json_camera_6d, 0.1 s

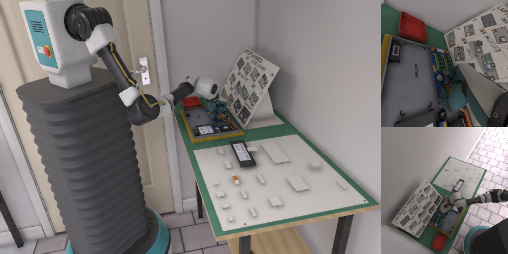R 117 -45 1429, 9 87 48, 42 -47 78, 7, tips 17 31 106, 18 62 108, 7 44 74, -10 40 66, -21 39 60. Base. Camera 642, -7 -89 -46
{"arm": {"position": [0.117, -0.045, 1.429], "rotation": [-0.902, -0.133, 0.411, 0.423, -0.469, 0.775], "gripper": 0.007, "thumb": [0.017, 0.031, 0.106], "index": [0.018, 0.062, 0.108], "middle": [0.007, 0.044, 0.074], "ring": [-0.010, 0.040, 0.066], "little": [-0.021, 0.039, 0.060]}, "base": [0.000, 0.000, 0.000]}

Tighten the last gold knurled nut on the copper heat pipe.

{"arm": {"position": [0.118, -0.047, 1.430], "rotation": [-0.996, 0.049, 0.069, 0.036, -0.493, 0.869], "gripper": 0.007, "thumb": [0.017, 0.031, 0.106], "index": [0.019, 0.062, 0.108], "middle": [0.007, 0.044, 0.074], "ring": [-0.010, 0.040, 0.066], "little": [-0.021, 0.039, 0.060]}, "base": [0.000, 0.000, 0.000]}
